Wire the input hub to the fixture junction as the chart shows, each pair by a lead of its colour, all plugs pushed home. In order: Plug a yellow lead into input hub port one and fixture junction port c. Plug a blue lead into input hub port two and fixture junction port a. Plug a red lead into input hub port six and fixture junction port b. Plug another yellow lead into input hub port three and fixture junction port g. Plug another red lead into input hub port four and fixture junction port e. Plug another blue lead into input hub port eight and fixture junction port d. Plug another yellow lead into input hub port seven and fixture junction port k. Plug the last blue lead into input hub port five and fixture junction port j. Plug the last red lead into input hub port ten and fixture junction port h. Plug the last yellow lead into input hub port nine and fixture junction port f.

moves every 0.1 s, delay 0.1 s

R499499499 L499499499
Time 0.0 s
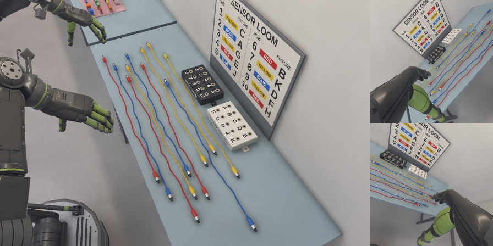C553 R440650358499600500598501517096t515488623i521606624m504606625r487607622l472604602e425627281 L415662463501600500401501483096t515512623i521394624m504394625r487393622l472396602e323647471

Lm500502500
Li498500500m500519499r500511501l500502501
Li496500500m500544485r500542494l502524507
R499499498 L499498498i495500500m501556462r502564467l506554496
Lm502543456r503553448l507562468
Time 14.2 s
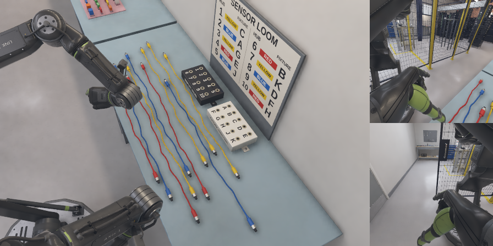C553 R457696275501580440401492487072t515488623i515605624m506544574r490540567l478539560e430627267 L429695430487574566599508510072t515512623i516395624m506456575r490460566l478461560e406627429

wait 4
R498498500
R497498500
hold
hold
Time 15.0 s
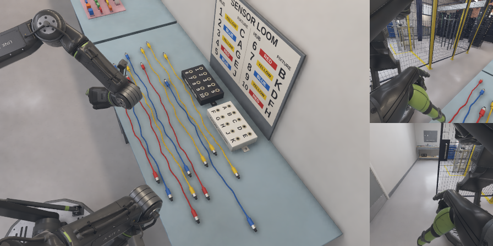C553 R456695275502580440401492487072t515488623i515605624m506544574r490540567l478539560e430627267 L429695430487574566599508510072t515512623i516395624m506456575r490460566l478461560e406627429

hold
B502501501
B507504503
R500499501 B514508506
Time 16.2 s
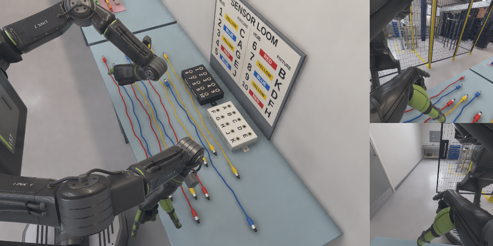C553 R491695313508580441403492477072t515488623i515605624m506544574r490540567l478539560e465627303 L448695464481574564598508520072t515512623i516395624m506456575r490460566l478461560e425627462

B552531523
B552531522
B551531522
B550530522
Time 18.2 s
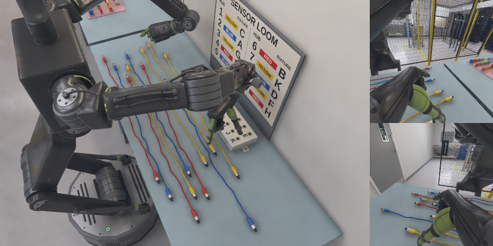C553 R536695381517580443408492462072t515488623i515605624m506544574r490540567l478539560e513627366 L470696523471574560593508535072t515512623i516395624m506456575r490460566l478461560e447627517

hold
R499500499t500501501i500498501 L499500499t500499500i500501500
R502504498t500512501i500483501 L503504498t500488501i499511501
R505508496i500484501 L508508495
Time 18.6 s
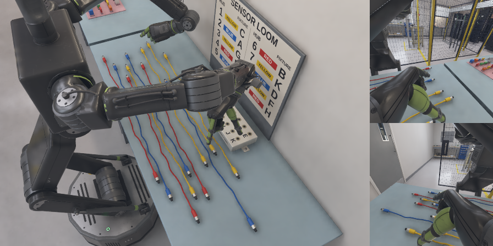C553 R537696381517580443408492462068t515490623i515601625m506544574r490540567l478539560e513628366 L470696523471574560593508535067t515509624i515398625m506456575r490460566l478461560e448628516

R506510494t500514501i500487500 L510510494t500485501i500515501
R506511493i500489500 L510511493t500487500i500514500
R506512493t500505498i500487500 L510512493t500486500i500513500
R506512494t500509499i500487500 L509512494500501500500t500487500i500512500
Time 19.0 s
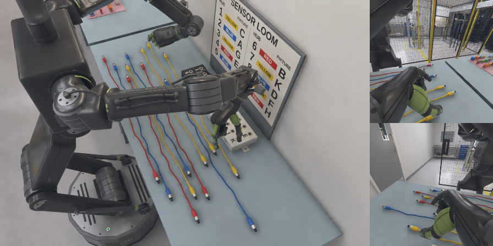C553 R540702378517580443408492462044t515504625i515582625m506544574r490540567l478539560e514632367 L476702520471574560593508535040t515492624i515416625m506456575r490460566l478461560e453634512

R506512495t500511500i500488500 L509512494t500488500i500513500
R506513494t500512500i500489500 L509512494t500490500i500512500
R506512494t500511500i500496500 L509513494t500491500i500511500
R505512494t500510500i500495500 L509513495t500491500i500504500
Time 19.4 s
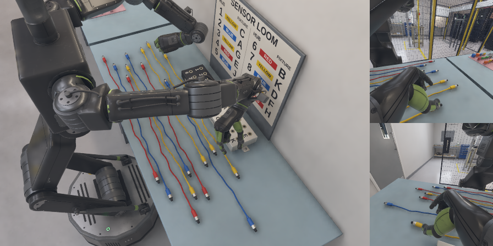C553 R543708375517580443408492462024t515517624i516569625m506544574r490540567l478539560e514636367 L480707518471574561593509535020t515479624i515430625m506456575r490460566l478461560e456640507

R505513494t500510500 L508513496t500498500i500504500
R504514494t500501500r500500499e501511508 L507514496500501499500t500497500
R504514495t501511497i502485496m500500498r500501498l501500498 L505514497t500498499i500504499m500500499e508513486
R503513496t500502499i500497499m500500501r500500499l501500499 L504514498t500490498i501510498m500500497r500499498l501499498
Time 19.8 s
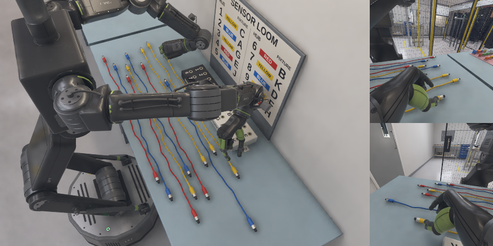C553 R546714373517580443408492462014t515524624i516564625m506544573r490540566l478539560e514641369 L484714516471574561594508534014t515474624i515434625m506456575r490460566l478461560e459646502

R502511496t501513498i501489497m500500499r500500498l501500498 L502512499t500497499i500503499m500500499r500499500l501500500
R501509497t499499502i498507502m500500501r500500501l500500501 L500510500t501493498i501507498m500500498r500500498l500500498
R500504499t500502500i500498500r500501500l500501500 Lt500504501i499495501m500500502r500500501l500500501
Rt499495501i498508502m500500501r500500501l500500501
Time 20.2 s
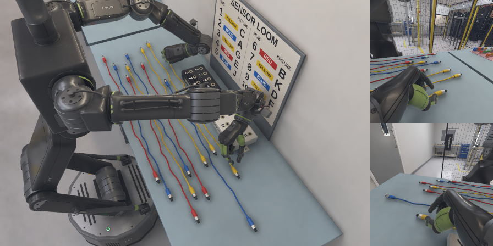C553 R547719372517580443408492462007t515531624i516561625m506544574r490540565l479539559e514644370 L485718516471574561594508534004t516468623i516440623m506456572r490460565l479461558e460650499

Ri499505501r500500501 L498499500i499494502
hold
hold
hold
L498499501
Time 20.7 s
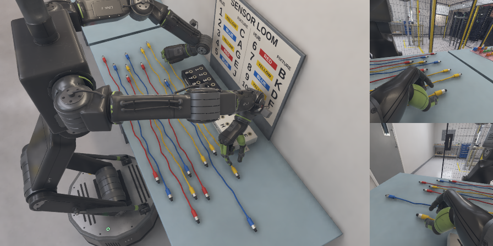C553 R547719372517580443408492462012t515528624i515565625m506544574r490540566l479539560e514644370 L485718516472574561594508534012t515472624i515434625m506456574r490459566l479461560e460650499

L498499502
hold
hold
hold
R499502497 L495502504
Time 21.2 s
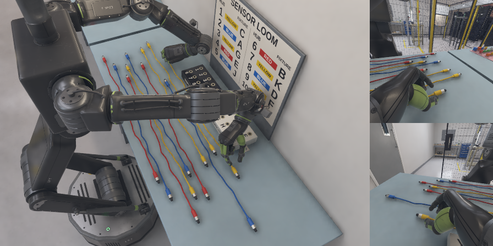C553 R547719372517580443408492462012t515528624i515565625m506544574r490540566l479539560e514644370 L485718516472574561594508534012t515472624i515434625m506456574r490459566l479461560e460650500

R499506493500499500500 L492505508
R499510492500498500500e501514496 L491509509
R500512494 L492512508e496515505
R499512497499499500500 L495512504e497517502
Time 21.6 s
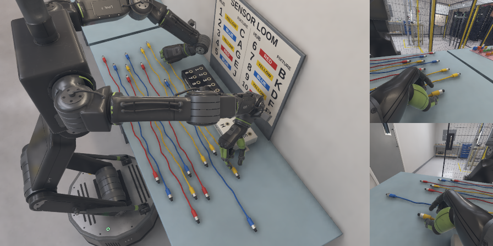C553 R547723369517580443409492460012t515528624i515565625m506544574r490540566l479539560e514648368 L483722519472574561594508534012t515472624i515434625m506456574r490459566l479461560e458653503

R499511500 L497511502e499516498
R499508500 L498509501
R499506500 L497508500500500500500
Rt499499501 L497507501t496502501
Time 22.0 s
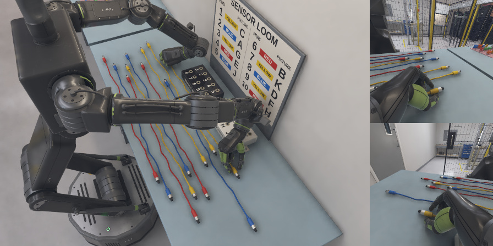C553 R548726369518580443409492460011t517529624i515565625m506544574r490540566l479539560e514651370 L482725520472574561594507534010t519471624i515435625m506456574r490459566l479461560e458656502

Rt497498501 Lt494502501
Rt496498501 Lt492502501
Rt495497501 Li499499500
Rt494496501 Lt490503501
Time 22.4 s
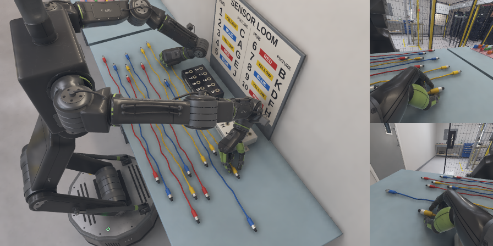C553 R548727369519580443409492460009t519530624i515565625m506544574r490540566l479539560e514651370 L482725520472574562594507534010t520470624i515434625m506456574r490459566l479461560e458657502

R498503499t493495501 L497504501t489504501
R498502499t495501501i501495500 L497502501t492498500i500504500
Rt496502501 Lt494496500
Rt497503500i501495500 Lt496495500i501505500
Rt496504500i500495500 Lt496495500i500505500
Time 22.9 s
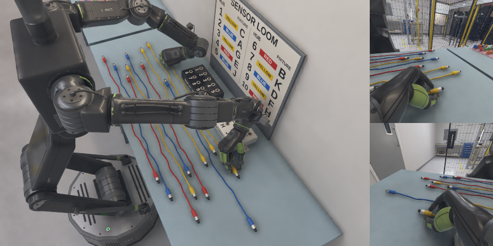C553 R548727369519580443409492460006t519532625i516561626m506544574r490540566l479539560e514651370 L482725520472574562594507534007t519469625i515438625m506456574r490459566l479461560e458656502

Rt496505500i500495500 Lt496495500i501505500
Ri500494500 Lt495494499i500505500
Rt496503499i500496499 Lt496496498i501503499
Rt497508497i502491497m500500498r500500498l500500498 Lt496490496i501508497m500500498r500500498l500500498
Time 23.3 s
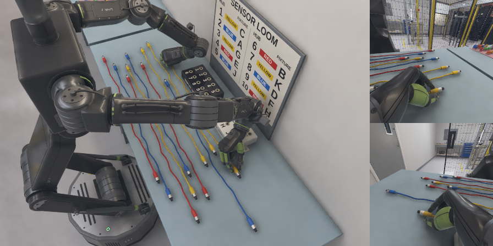C553 R548727369519580443409492460003t519533625i516559626m506544574r490540566l479539560e514651370 L482725520472574561594507534003t520466625i516441626m506456574r490459566l479461560e458656502

Rt498514494i503487494m500500497r500500497l501500497 Lt497485495i502513495m500500497r500500497
Ri502487495 L498502500t497485495i502514495l501500497
Rt497516495i502486495m500500497r500500497l501501497 Lm500500497r500500497
Rm500500497r500500497 Lm500500497r500500497l501499498
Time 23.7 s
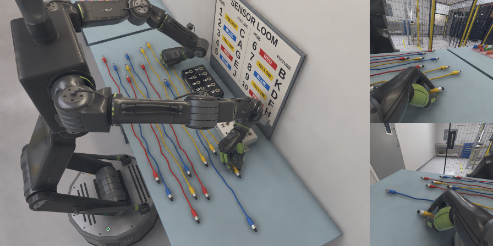C553 R548727369519580443409492460002t519534624i516557625m506544571r490540563l479539557e514651370 L482725520471574561594508534001t519465624i516441625m506456572r490460563l479461557e458657502

Rm500500497l500500498 Lm500500497l501500498
Rm500500497r500500497l500500498 Lm500500497r500500497l500500498
hold
R497500499m500500497r500501497l500501498 L498501500m500500497r500499497l500500498
R497495501 L499495499
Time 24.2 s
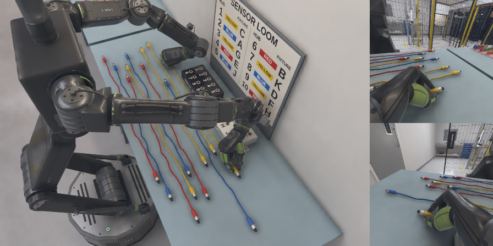C553 R548727369518580443409492460002t519534624i516557626m506544567r490540559l479540554e514651370 L482725520471574561594508534001t519465624i516441625m506456568r490460559l479460554e458656502

R498488503501501499500m500500497r500501498l500501498 L499488497500499499500m500500497r500499498l500499498
R497481504504504496500t499513496i502487495m500500497r500501498 L500481497501496495500t499489497i502512496m500500497r500499498l500499498
R496478504507507494500t501509498i501491497 L499479496500493490500t499493498i501508497
R495479503509510492500t501507498i500493498r499502499l500501500 L499480496500490487500t500494498i501506498r499499499l500499499
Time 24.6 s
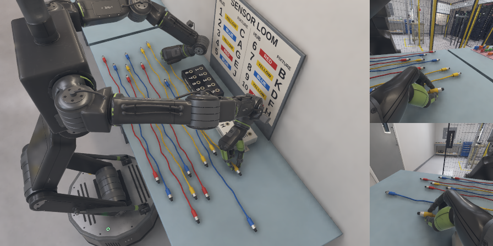C553 R547722370519581445407497463002t516534624i516557626m506544564r490541557l478541552e514645364 L483720519473575561593503538001t518465624i516441625m507455564r490458557l478459552e456650507

R495480503510511491500m500500501r499501500 L499481496500488486500r499499500l500499500e489477518
R495479503511511491500t501508498i501493498r500501501l500500501 L499479495499488486500m500500501r499499501l500500501
R494477505511511491500e495480474 L499477493499489486500r500500501
R493474506511511491500e494479476 L499474491500489486500
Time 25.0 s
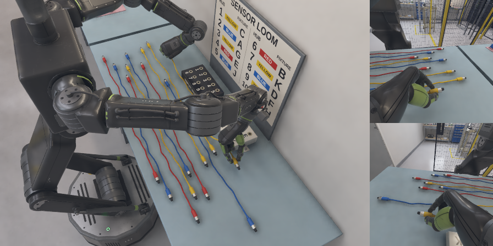C553 R546713372522586455403514479003t516534625i516558626m506544564r490542557l478541552e513636352 L483712516480580556583484553002t518465624i516441625m507456564r490458557l478459552e450639516

R492471507511511491500e491480473 L499471490500488486500
R491468507511512491500e490482473 L499468489499488486500
R490466508511512491500t502508498m500500501e490483476 L499467488499489486500
R491466509511511491500 L499466488500489486500
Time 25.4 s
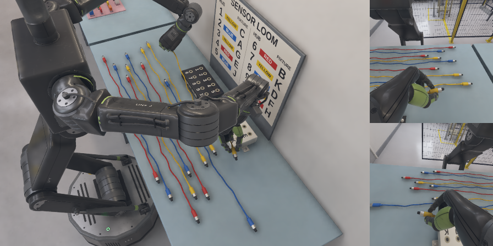C553 R543700375528589465405530500002t516534625i516558626m506544564r490543557l478541552e508627340 L483699511488584553568468566002t518465624i516441625m507456565r490458557l478459552e441628523

R492466510511511491500 L500466488500488486500e481477509
R494467509510511491500 L502468490500488486500e482478507
R497468509510511491500 L504469492500488486500e483482506
R502472510511511491500 L507472495499489486500e485486505
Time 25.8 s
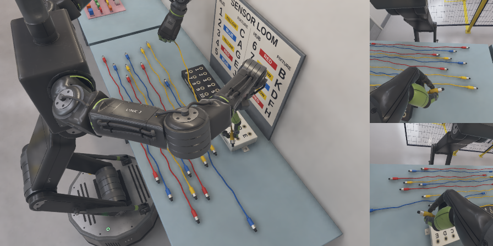C553 R541686380536590474411541521002t518534625i516558626m506544565r490543557l478541552e503622330 L484685506497585552547455576002t518465624i516441625m507456565r490458557l478459552e433619527

R507474511511511490500 L512474498499489486500
R513476512511511490500 L516477503500489486500
R517479512511511491500 L519480506500488485500
R521481512511511491500 L522482508500488485500
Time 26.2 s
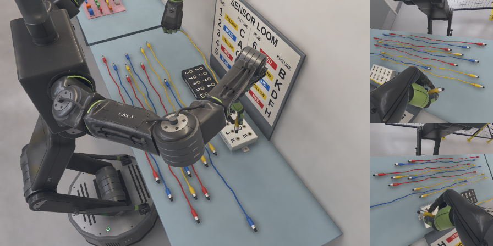C553 R546675385545588482423548543002t518534625i516558626m506544565r490543557l478541552e500620327 L491674506507585552523448582002t518465624i516441625m507456565r490458557l478459552e428615528

R523483513511511490500 L524484509500489486500
R524484514511511490500e500496503 L525484510500489486500e499495498
R523486514511511491500t501508497l501500500 L525486508500489485500e499494498
R521487517511511490500t502510497i502490497m500500499 L525487505500489485500t501494498
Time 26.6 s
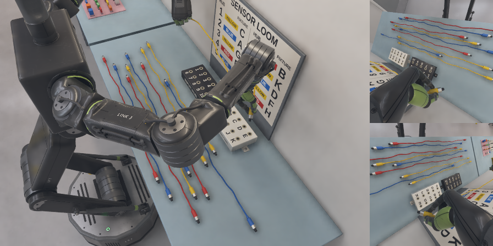C553 R557668391554583488439549563002t518534625i516558626m506544565r490543557l478541552e500619327 L502667510516583554496446584002t518465624i516441625m507456565r490458557l478459552e427613528

R516489521510510490500t502511496i502489496r500500499l501500499 L526489499500490486500t502492498i501508498
R507494533507507493500t502512496i502488495m500501498 L529495485501493490500t502491497i501509497m500500499r500499499l501499499
R498501544504504496500t501514496i502486495 L531502471500496494500t501492498i501508498
R492512543505501498500t500509497i501491497r499501499l500501499e510498522 L527513467498498495500t501491498i501509497e526503482
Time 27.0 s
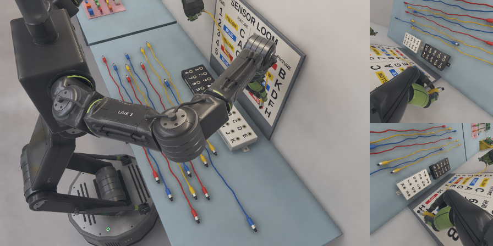C553 R563665403562578490454546576002t519534624i516558626m506545564r490542557l479541552e503618333 L515664506522580556476448582002t519465624i516441625m507456564r490457557l478459552e434612523

R489520536508500500500t500508498i501493498 L520521470495499494500t501490497i502511496e517508490
R490524524513501500500t500509498i501491497 L510524478492499491500t501489497i502512496m500499499r500500499e503514504
R492524513517501500500t500510497i502489496 L503525487489499488500t501487495i502513495l500500499e491519516
R494527506518501501500t500512496i502488496 L499529493487499486500i502514495e486523521
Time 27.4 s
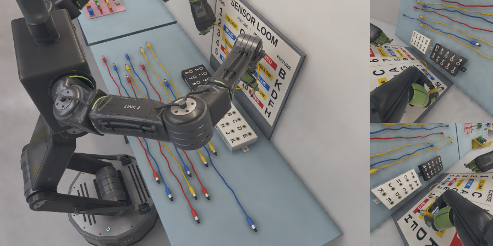C553 R560674417562579500456535583002t519534625i516558626m506545563r490543556l478542551e504623333 L524673495530582550469459586002t520465624i516441625m507455563r490457556l479458551e436617524

R495530503518501501500t500514495i502486495 L498532496487499486500t500486495
R497535501518501501500t500512496i502488496 L498536499488498487500t500488496i502512496
R498537500516501501500t500513496i502486495 L497536500489498488500t500487496i502514495
R498534499513501500500t500514495i502485494 L496534500491499491500t500488497i502512496
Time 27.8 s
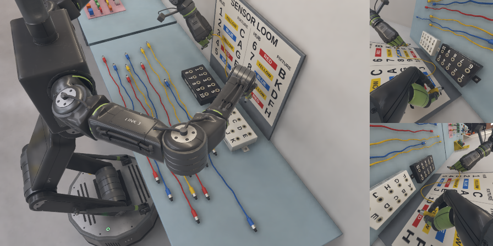C553 R558689419560577520457511590002t519535624i516558626m506545563r490543556l478542551e503636325 L525688493545582535461482590001t520464624i516441625m507455563r490457556l478458551e430629532

R497530498510501500500t500510497i502489496m500500499 L496530500493500493500t500490497i502511496e494521507
R498524498t499506498i501493498 L497524500496500495500t499494498i501507498e498513503
R498520499502500500500m500499501r500499501l500499501 L497520499498500498500i501506498m500501501r500500501l500500501
R498514500 L498516500499500499500
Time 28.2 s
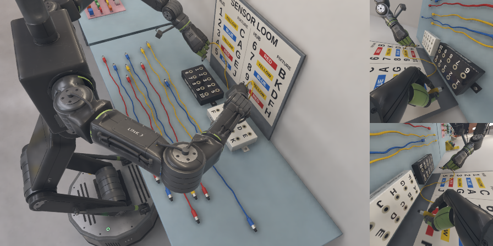C553 R558701419561574528458500591003t519534624i516558626m506545563r490543556l478542551e502644323 L524701492552580528460494591002t520465624i516441625m507455563r490457556l478458551e428635534

R498511500501500500500m500499502 L498512500m500501502r500500502l501501502
R498505501 L498505500
hold
hold
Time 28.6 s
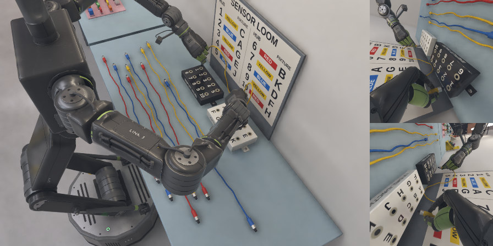C553 R558706419560574529458498591002t519534624i516558626m507544564r490542557l478541552e502646323 L524705492552580528459495591002t520465624i516441625m507456565r490457558l479459553e429637534

hold
hold
R498503500 L497505500502500500500
R497507499 L496510500504500501500
R496508499 L496508499
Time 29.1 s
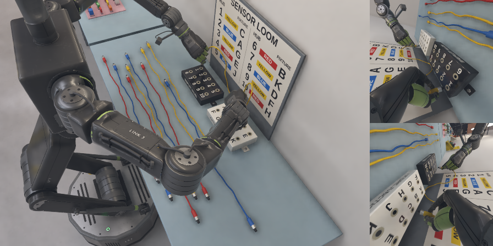C553 R557707419560574529458498591002t519534624i516558626m507544564r490542557l478541552e502646323 L524708493552580530459492591002t520465624i516441625m507456565r490457558l479459553e429638533

R496507499
R497506500 L498501500
R498503500e502499503 L498502500
R499502500 L499502501
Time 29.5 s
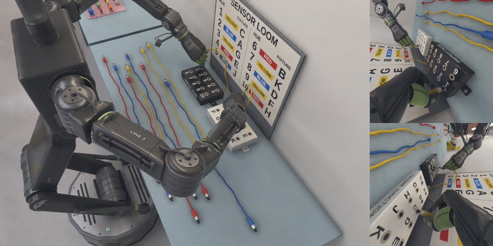C553 R557711419560574529458498591002t519534624i516558626m507544564r490542557l478541552e502647324 L523709492552580531459491591002t520465624i516441625m507456565r490457558l479459553e429638533

R500501501 L499502501
R501502501499500500500 L501501501
R502501501 L502500501
R502500502 L502500501
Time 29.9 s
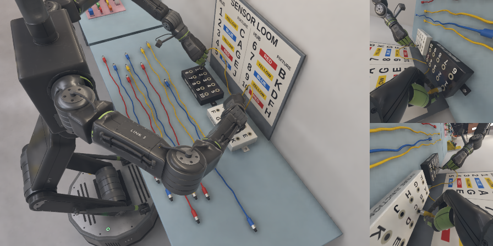C553 R558711419560574529458499591002t518534624i516558626m507544564r490542557l478541552e503647325 L524710493552580531460491591002t520465624i516441625m507456565r490457558l479459553e430639533

R501500501 L501500502501500499500
R497501499503500495500 L497501500503500495500
R493501497505500490500t500508498i501492497r500500501l501500501 L492502497504500490500
R490502496505500488500t501509498i502490497l501500500 L489503495505501488500i501507498
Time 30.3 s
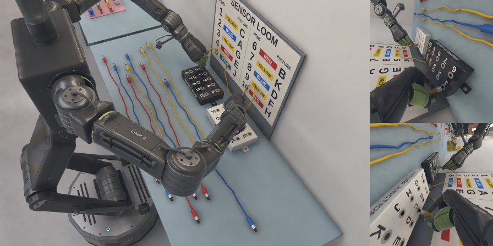C553 R557712419565569531458499591002t518534624i516558626m507544564r490542557l478541552e501649322 L524710493558575533459491591002t519465624i516441625m507456565r490457558l479459553e428642534

R490503496505500489500t501511497i502489496m500501499r500501499 L490504497505500489500t499492498i501509498r500500499l500500499
R494503498503500493500t501512496i502487496 L494503499503499493500t500491497i501510497m500499499l500499499
R497502499t501513496i502486495l500501499 Lt501489497i502512496
Rt502515495i503485494m500500499 L500501501501500500500t501488496i502513495m500499498r499499499l500499499
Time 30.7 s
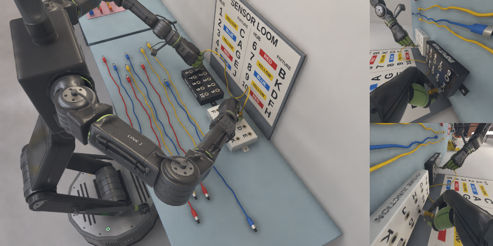C553 R555712418573560534458499591002t518535624i516558626m507545564r490543557l478541552e499651319 L521711492565566537458491590002t519465624i516441625m507455564r490457557l478458552e423651537

R499501500 Lt501486496i502514495
hold
Ri502485495 Lr500500499
R498503501499500500500 L499502501500500501500
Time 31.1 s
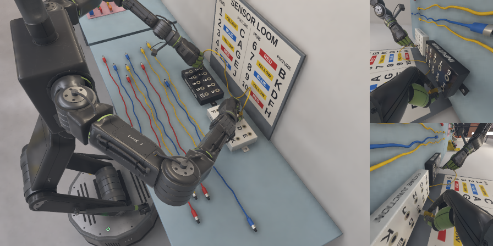C553 R555712418573560534458499591002t519535624i516558625m507545563r490543556l478542551e499650319 L522711492565566537458491590002t519465624i516441625m507455563r490457556l478458551e423651537

R499505501498500500500 L500504502500500502500
R499505501 L500505502500500502500
R499505500 L500506502
R499505499 L499505502
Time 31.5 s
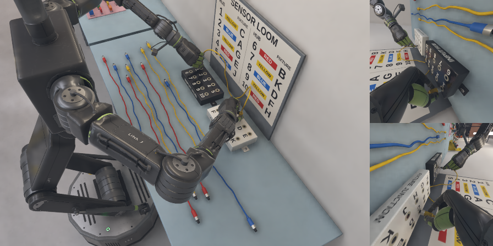C553 R555712418573559534458500591002t518535624i516558626m507545563r490543556l478542551e500650321 L522711492565567537459490590002t518465624i516441625m507455563r490457556l478458551e424650536

hold
Lt503487495
hold
Rt503517494i503481493 Lt503483494i503517494
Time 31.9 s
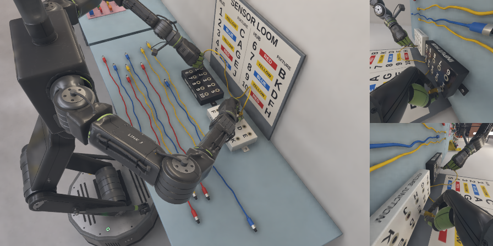C553 R555713418573559534458500591002t517535624i516558626m507545563r490543556l478542551e500650320 L522711492565567537459490591002t519465624i516441625m507455563r490457556l478458551e424650536

Rt504526489i505473487 L499505502t504474489i505525488m500501501
R499506499t505530487i506470485 L499506502t504471487i506528486
R499509499 L499509503
R500512498499500500500i506470485 L498512504i506528486m500500499
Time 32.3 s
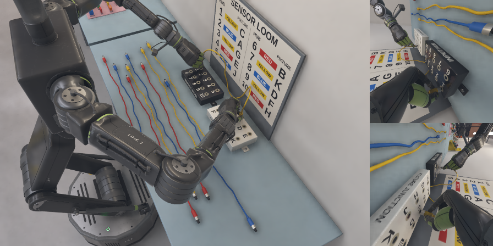C553 R556713418573559534458500591001t518535624i516558626m507545563r490543556l478542551e500651320 L522712492565567537459490591000t519464624i516442625m507456564r490457556l478458551e424650536

R501514497 L498514505
R501515496 L499515506
R501515496t501529486i506469484
L499512504
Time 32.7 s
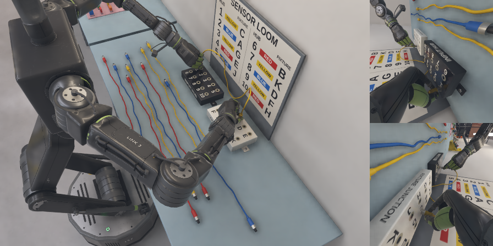C553 R556714418574558534458500591000t517536624i516559626m507545563r490543556l478542551e499654320 L522713492566566536459491591000t520464624i516442625m507455563r490457556l478458551e424652536

L499512504500499503500
Lt500471487
hold
R502510498t503524489i506469485r500500499 Lt500473488i505527487
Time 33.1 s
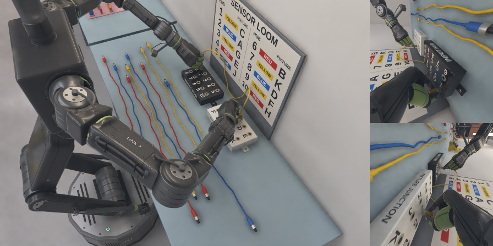C553 R555715418574558534458500591000t515538623i515560626m507545563r490543556l478542551e499654320 L522713492565567536459491591000t518463624i516441625m507455563r490457556l478458551e424651536

R501507498t503521492i505472488 L499508503t500477491i504524490
R500503499499500500500t502515495i504480493 L499504502500500501500t500484494i503517493
R500501499t500505498i501493498r500500501 L499501501500500500500t500495498i500506498
R499499499500500500500t499500500i499501500 L498499500t500501500i499499500
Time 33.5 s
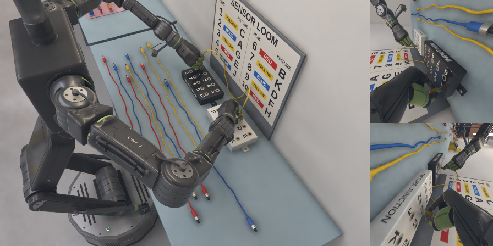C553 R555714418574558534458500591001t516537624i517560626m507545563r490543556l478542551e499653319 L522713492565567536459491591001t518464624i516440625m507455563r490457556l478458551e423651536

R499499499t499497500i499503500 L498498500t500503500i500497500
R499498500t499496500i499505500 Lt500505500i500496500
R498497499t500492500i500506499m500499505r500499502l501498502 L498497499t498507500i499495499m500501505r500502504l501502502
R496496499m500499504r500497504l500499503 L497496499t497506500i499495500m500501504r500501503l500501503
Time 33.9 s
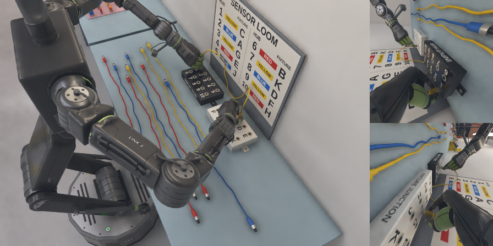C553 R555714417574558534458500591007t515533624i515565626m507545564r490543557l478542552e499653319 L522712492565567536459491591008t518469624i515436625m507456563r490457556l478458551e423651537

R494493498i500501499m500499508r500499504l500499504 L494494498i500498500m499501508r500502507l501502506
R491490498t500498501m500500504r500497504l500499503 L492490496m499500504r500500504l500501503
R486486496i500498500m500501504r500498503l501497504 L489484494i500501500l501502503e494491504
R482481494m500500502r500499503l501498503 L485480493500501500500m500500502r500500502l500501503e495486503
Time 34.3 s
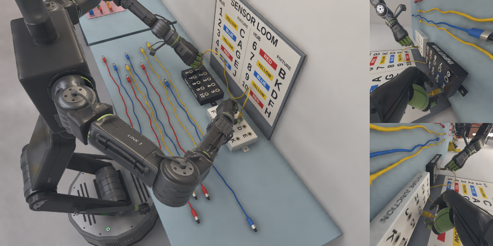C553 R552711416574558534458500591012t515528624i515567625m507544570r490539562l478539556e498645318 L519708490565567536459491591012t515472624i515433625m506457570r490459562l478461556e421649538

R482479492496497502500m500500502r500500502 L484480492501503504500m500500502r500500502
R483481492491494504500m499500502l500500501e494479495 L486481493503506508500m500500502r500500502
R486486493488492505500m499500502r500500502l500500501e496486497 L488484495504509512500m500500502r500500502
R489488495486491505500r500501501e498495498 L490488496504510514500m500500502l501500501
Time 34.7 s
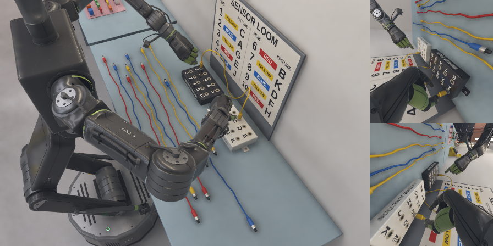C553 R545703413568565533451508587012t515528625i515566626m506544573r490539565l478538558e496634316 L512701487561572533468483593012t515472624i515433625m506457572r490459565l478461559e421635537

R490490494486490506500r500501501l501501501 L491489498504509514500m500500502r500501501
R490490492486490506500m500500501r500501501 L489490499504509513500m500499502r500501501
R488490491486490506500e503494505 L485491499503510514500
R485491490486490506500e503494505 L481492499503510514500
